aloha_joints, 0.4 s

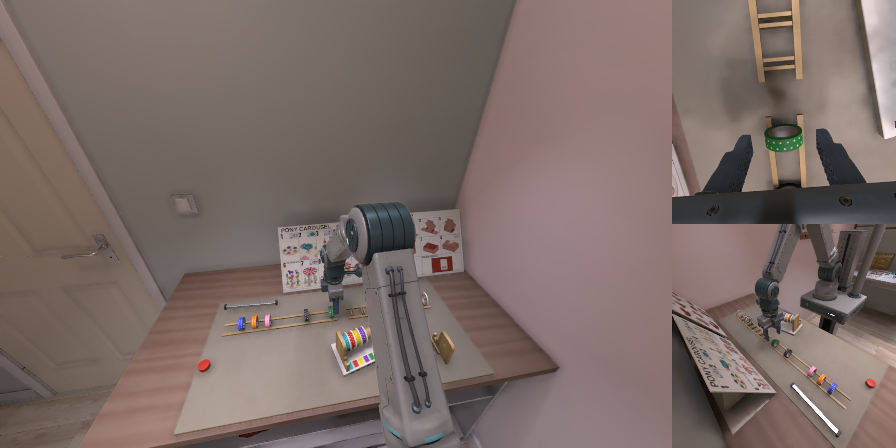R joints 0 36 5 103 -5 42 -80, 570 38 77, 0 -1 -100, -100 2 0, 59. Torso joints 542. Base. Camera 12 134 739, 85 -16 -50, -18 -98 0
[-0.008, 0.626, 0.091, 1.797, -0.089, 0.726, -1.405, 0.54, 0.542, 0.000, 0.000, 0.000]

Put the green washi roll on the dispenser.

[-0.042, 0.676, 0.064, 1.803, -0.073, 0.667, -1.404, 0.54, 0.543, 0.000, 0.000, 0.000]
